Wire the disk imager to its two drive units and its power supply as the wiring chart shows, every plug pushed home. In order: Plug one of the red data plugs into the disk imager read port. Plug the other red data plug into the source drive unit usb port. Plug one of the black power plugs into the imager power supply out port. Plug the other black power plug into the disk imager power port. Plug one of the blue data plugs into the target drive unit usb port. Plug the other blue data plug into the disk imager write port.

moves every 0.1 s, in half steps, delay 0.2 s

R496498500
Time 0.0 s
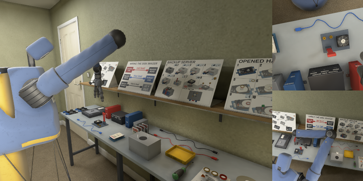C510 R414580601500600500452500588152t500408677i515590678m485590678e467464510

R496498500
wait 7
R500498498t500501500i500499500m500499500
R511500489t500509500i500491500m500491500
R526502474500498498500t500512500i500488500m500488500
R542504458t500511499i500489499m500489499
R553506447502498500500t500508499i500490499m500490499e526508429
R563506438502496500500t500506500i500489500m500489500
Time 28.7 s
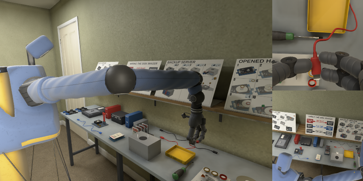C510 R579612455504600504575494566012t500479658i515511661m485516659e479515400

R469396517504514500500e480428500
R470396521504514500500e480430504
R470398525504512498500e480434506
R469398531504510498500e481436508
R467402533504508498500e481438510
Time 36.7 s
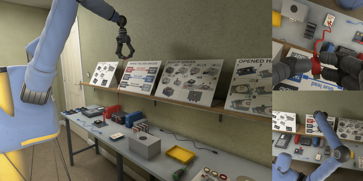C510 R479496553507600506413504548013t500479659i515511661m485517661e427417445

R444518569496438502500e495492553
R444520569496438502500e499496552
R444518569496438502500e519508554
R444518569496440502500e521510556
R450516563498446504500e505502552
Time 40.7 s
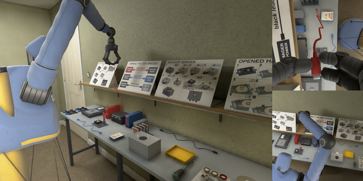C510 R449506589500600500420500440012t500479659i515511661m485517661e423414476

hold
hold
hold
hold
hold
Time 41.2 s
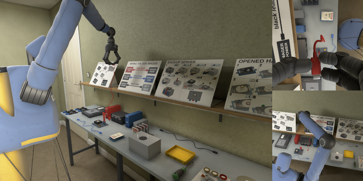C510 R449506589500600500420500440012t500479659i515511661m485517661e423414476

hold
hold
hold
hold
hold
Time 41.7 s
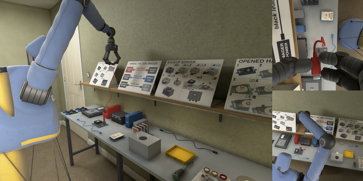C510 R449506589500600500420500440012t500479659i515511661m485517661e423414476

hold
hold
hold
hold
hold
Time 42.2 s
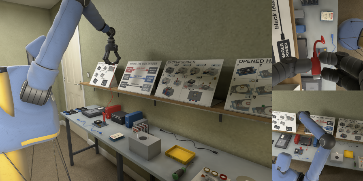C510 R449506589500600500420500440012t500479659i515511661m485517661e423414476

hold
hold
hold
hold
hold
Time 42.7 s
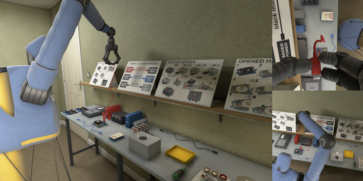C510 R449506589500600500420500440012t500479659i515511661m485517661e423414476

hold
hold
hold
hold
hold
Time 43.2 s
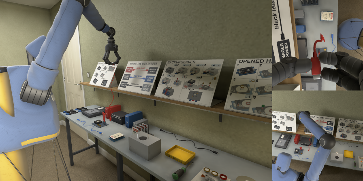C510 R449506589500600500420500440012t500479659i515511661m485517661e423414476

hold
hold
hold
hold
hold
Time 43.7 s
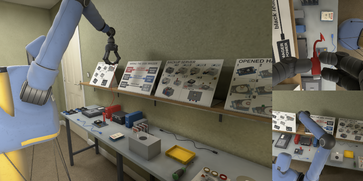C510 R449506589500600500420500440012t500479659i515511661m485517661e423414476

hold
hold
hold
hold
hold
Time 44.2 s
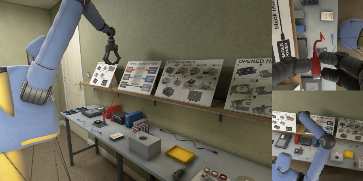C510 R449506589500600500420500440012t500479659i515511661m485517661e423414476

hold
hold
hold
hold
hold
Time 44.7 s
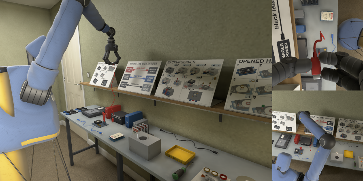C510 R449506589500600500420500440012t500479659i515511661m485517661e423414476

hold
hold
hold
hold
hold
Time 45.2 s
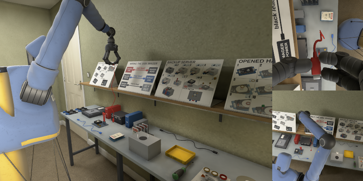C510 R449506589500600500420500440012t500479659i515511661m485517661e423414476

hold
hold
hold
hold
hold
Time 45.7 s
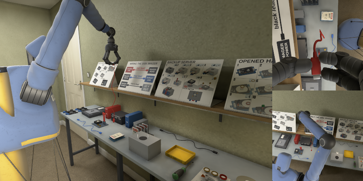C510 R449506589500600500420500440012t500479659i515511661m485517661e423414476

hold
hold
hold
hold
hold
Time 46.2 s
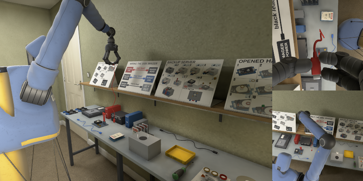C510 R449506589500600500420500440012t500479659i515511661m485517661e423414476

hold
hold
hold
hold
hold
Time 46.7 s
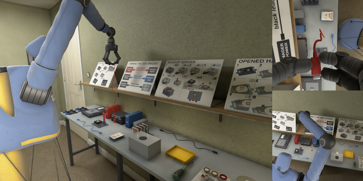C510 R449506589500600500420500440012t500479659i515511661m485517661e423414476

hold
hold
hold
hold
hold
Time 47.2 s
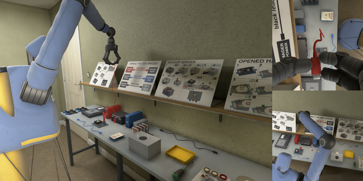C510 R449506589500600500420500440012t500479659i515511661m485517661e423414476

hold
hold
hold
R487486509500506498500
R478474518500514498500
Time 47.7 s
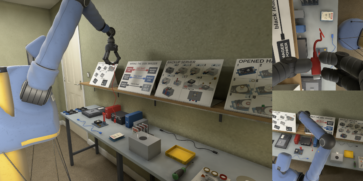C510 R449506589500600500420500440012t500479659i515511661m485517661e423414476

R470464525498520500500
R465458531498526500500
R454456542500534500500
R443458552500540500500
R435468562500544500500
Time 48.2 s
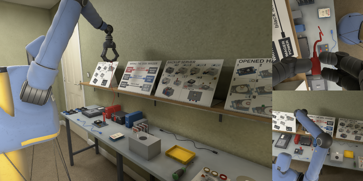C510 R444499594500600500412500453012t500479659i515511661m485517661e418412482

R426478571500548500500e468498565
R424490573498548502500e462498566
R421498576500548500500e474506569
R423502575500548500500e474508565
R426504573500546502500e476512566
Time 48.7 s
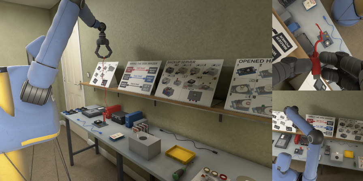C510 R426492612500600500400500494012t500479659i515511661m485517661e409411498

R424504573502546502500e495524575
R428510573502546500500e503532580
R436522570500542500500e501534578
R442534570500538500500e503536576
R454544563500534500500e512540567
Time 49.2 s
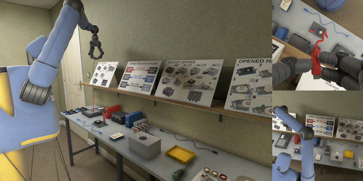C510 R406494632500600500408500539012t500479659i515511661m485517661e403415518

R463552554500528502500e522542560
R474558545502522502500e529542550
R482560540502520500500e530544545
R485550532502516500500e534546543
R486542525502512500500e540548542
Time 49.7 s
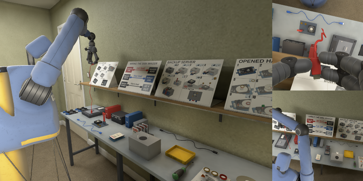C510 R394507649500600499424500565012t500479659i515511661m485517661e405426536

R490530519502508500500e535540533
R493522513500506500500e522530526
R494510505e511518515
R496502500e504508504
R498496498502500500500
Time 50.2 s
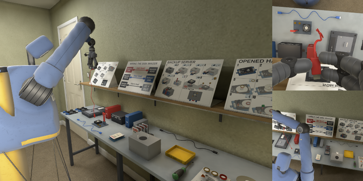C510 R392518656500600500432500573012t500479659i515511661m485517661e412436546

hold
hold
hold
hold
R500500498
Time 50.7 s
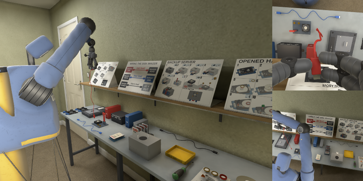C510 R391519656500600500432500574012t500479659i515511661m485517661e413437546

R500500496
hold
hold
hold
R498498498
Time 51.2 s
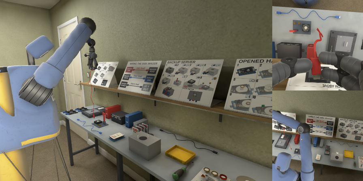C510 R392519656500600500432500573012t500479659i515511661m485517661e413437546

hold
hold
hold
hold
hold
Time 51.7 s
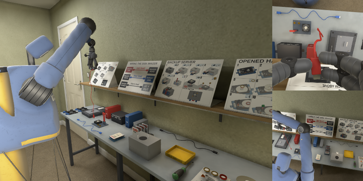C510 R392519656500600500432500573012t500479659i515511661m485517661e413437546

R494512505e493502507
R491526513e496510516
R490536517e513528529
R492542519
R494546517
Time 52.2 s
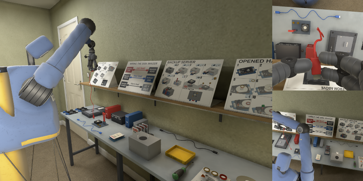C510 R391523658500600500432500573012t500479659i515511661m485517661e412437548

R499546510500502500500
R515542491502506498500e523508492
R535538469504508496500e527482461
R546530454504510498500e537478446
R550524449504510498500e552494449
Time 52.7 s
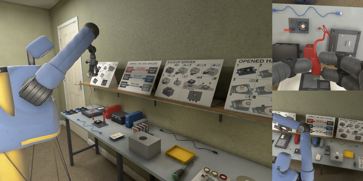C510 R393537660501600500434501575012t500479659i515511661m485517661e417444552

R552524449504512498500e562508452
R552528451504512498500e562512454
R550528453504510498500e558512458
R546530454502510498500e555516461
R544534454502510498500e553518463
